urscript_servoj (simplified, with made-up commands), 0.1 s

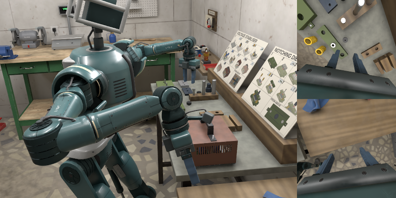R joints 94 75 -84 119 -102 88 23, 443 -354 1053, 33 -10 -94, 31 -93 21, 80. L joints 126 106 -115 113 -95 103 72, 294 511 1007, 1 0 -100, 89 -45 0, 42. Torso joints 419. Base. Camera 534 -975 1524, -28 88 -38, 96 29 -4
right: servoj([1.6479, 1.3115, -1.4716, 2.0707, -1.7754, 1.5445, 0.3952])
right: rq_move(70)
left: servoj([2.2022, 1.8468, -2.0007, 1.9652, -1.6584, 1.7948, 1.2491])
left: rq_move(158)
set_torso([0.419])
set_base([0.000, 0.000, 0.0000])

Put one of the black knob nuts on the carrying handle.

right: servoj([1.6474, 1.3116, -1.4720, 2.0709, -1.7763, 1.5440, 0.3954])
left: servoj([2.1529, 1.8704, -2.0915, 1.9336, -1.7141, 1.6722, 1.2660])
